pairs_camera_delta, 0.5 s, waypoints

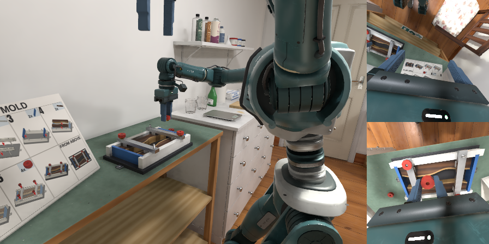R -71 -19 975, -4 96 28, -46 24 -86, 31. L -53 -194 481, -4 96 28, -30 26 -92, 110. Base. Camera 1262, 4 -96 -28

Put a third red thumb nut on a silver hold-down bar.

R: position x=-35 y=+47 z=-92 rotation rx=+1.9 ry=-47.0 rz=-13.5 grip=-29 | L: position x=+0 y=+0 z=+0 | base forward=+0 left=+0 turn_left=+0.0
